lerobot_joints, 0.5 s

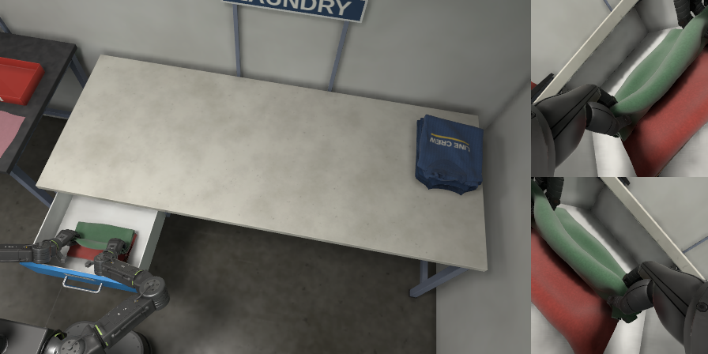R joints 73 39 -104 112 21 -62 86, 511 -86 694, 11 2 -99, 98 17 11, 3, tips 18 32 104, 17 49 106, 3 46 105, -11 41 102, -23 43 92. L joints 69 43 -100 113 20 -61 82, 510 108 692, 11 -2 -99, -98 17 -11, 0, tips 20 -36 103, 19 -51 107, 4 -43 103, -11 -41 102, -23 -42 92. Torso joints 581. Base. Camera 100 -796 2467, 45 6 -89, 18 -98 2
{"right_j1.pos": 72.8, "right_j2.pos": 38.9, "right_j3.pos": -104.2, "right_j4.pos": 111.5, "right_j5.pos": 21.2, "right_j6.pos": -62.1, "right_j7.pos": 86.5, "right_grip.pos": 3, "right_thumb_x.pos": 18.2, "right_thumb_y.pos": 32.2, "right_thumb_z.pos": 104.3, "right_index_x.pos": 17.3, "right_index_y.pos": 48.6, "right_index_z.pos": 105.8, "right_middle_x.pos": 3.3, "right_middle_y.pos": 46.4, "right_middle_z.pos": 105.0, "right_ring_x.pos": -11.0, "right_ring_y.pos": 41.3, "right_ring_z.pos": 102.1, "right_little_x.pos": -23.4, "right_little_y.pos": 42.8, "right_little_z.pos": 91.9, "left_j1.pos": 69.0, "left_j2.pos": 43.3, "left_j3.pos": -99.9, "left_j4.pos": 112.7, "left_j5.pos": 20.4, "left_j6.pos": -60.9, "left_j7.pos": 82.4, "left_grip.pos": 0, "left_thumb_x.pos": 20.0, "left_thumb_y.pos": -36.2, "left_thumb_z.pos": 103.2, "left_index_x.pos": 18.6, "left_index_y.pos": -51.2, "left_index_z.pos": 106.5, "left_middle_x.pos": 3.5, "left_middle_y.pos": -43.5, "left_middle_z.pos": 103.4, "left_ring_x.pos": -10.9, "left_ring_y.pos": -40.6, "left_ring_z.pos": 102.5, "left_little_x.pos": -22.9, "left_little_y.pos": -42.1, "left_little_z.pos": 91.6, "t1.pos": 580.8, "forward.pos": 0.0, "left.pos": 0.0, "turn_left.pos": 0.0}

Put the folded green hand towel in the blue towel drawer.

{"right_j1.pos": 72.2, "right_j2.pos": 38.7, "right_j3.pos": -104.4, "right_j4.pos": 111.3, "right_j5.pos": 22.0, "right_j6.pos": -62.2, "right_j7.pos": 86.2, "right_grip.pos": 0, "right_thumb_x.pos": 17.2, "right_thumb_y.pos": 63.5, "right_thumb_z.pos": 87.1, "right_index_x.pos": 16.5, "right_index_y.pos": 29.5, "right_index_z.pos": 97.4, "right_middle_x.pos": 3.9, "right_middle_y.pos": 37.2, "right_middle_z.pos": 100.5, "right_ring_x.pos": -10.9, "right_ring_y.pos": 40.8, "right_ring_z.pos": 101.9, "right_little_x.pos": -23.4, "right_little_y.pos": 42.8, "right_little_z.pos": 91.9, "left_j1.pos": 68.4, "left_j2.pos": 43.1, "left_j3.pos": -100.2, "left_j4.pos": 112.5, "left_j5.pos": 21.1, "left_j6.pos": -61.1, "left_j7.pos": 82.1, "left_grip.pos": 0, "left_thumb_x.pos": 17.7, "left_thumb_y.pos": -63.7, "left_thumb_z.pos": 87.2, "left_index_x.pos": 16.2, "left_index_y.pos": -28.7, "left_index_z.pos": 96.6, "left_middle_x.pos": 3.5, "left_middle_y.pos": -39.5, "left_middle_z.pos": 101.1, "left_ring_x.pos": -10.9, "left_ring_y.pos": -40.6, "left_ring_z.pos": 102.5, "left_little_x.pos": -22.9, "left_little_y.pos": -42.1, "left_little_z.pos": 91.6, "t1.pos": 580.8, "forward.pos": 0.0, "left.pos": 0.1, "turn_left.pos": 0.0}
